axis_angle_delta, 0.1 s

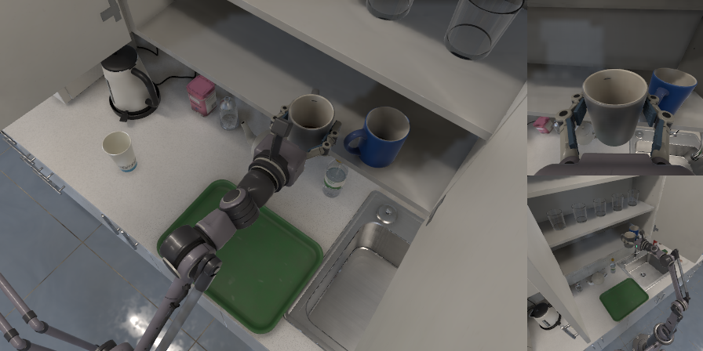R 573 -22 614, 98 9 -16, 9 -100 0, 76. Camera 144 -241 1249, 38 30 -87, 61 -79 0

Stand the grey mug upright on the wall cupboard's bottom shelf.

position: 0.1 0.0 0.0; gripper: 6.6
